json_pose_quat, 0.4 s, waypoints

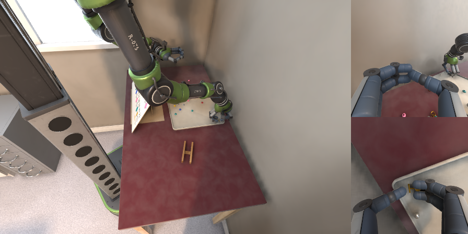R 540 -307 4, 2 -2 -100, -70 71 -3, 11, tips 0 -14 129, 12 14 131, -12 14 131. L 588 80 210, 60 -80 5, -78 -60 -20, 0, tips 0 5 129, 12 -4 130, -12 -4 130. Base. Camera -34 -595 732, 41 49 -77, 78 -62 2
{"right": {"position": [0.540, -0.307, 0.004], "rotation": [0.007, -0.381, 0.925, -0.014], "gripper": 0.011, "thumb": [0.000, -0.014, 0.129], "index": [0.012, 0.014, 0.131], "middle": [-0.012, 0.014, 0.131]}, "left": {"position": [0.588, 0.080, 0.210], "rotation": [0.259, 0.583, -0.367, 0.677], "gripper": 0.000, "thumb": [0.000, 0.005, 0.129], "index": [0.012, -0.004, 0.130], "middle": [-0.012, -0.004, 0.130]}, "base": [0.000, 0.000, 0.000]}

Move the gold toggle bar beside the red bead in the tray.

{"right": {"position": [0.539, -0.307, 0.004], "rotation": [0.006, -0.381, 0.925, -0.013], "gripper": 0.000, "thumb": [0.000, -0.005, 0.129], "index": [0.012, 0.005, 0.131], "middle": [-0.012, 0.005, 0.131]}, "left": {"thumb": [0.000, 0.004, 0.128], "index": [0.012, -0.003, 0.129], "middle": [-0.012, -0.003, 0.130]}}
